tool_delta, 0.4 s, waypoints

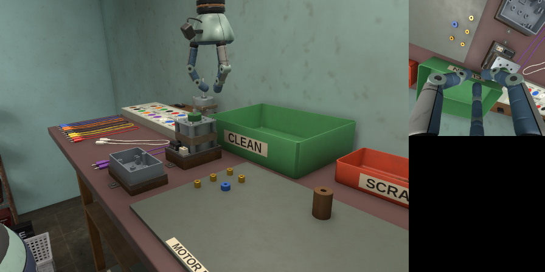R 15 95 645, -1 100 0, -49 0 87, 20, tips 0 -18 145, 15 8 145, -16 9 145. Base. Camera 300, -1 31 95, 100 5 0

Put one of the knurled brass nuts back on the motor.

R498440546501500468506t500497501i503502502m498501501 B500500500
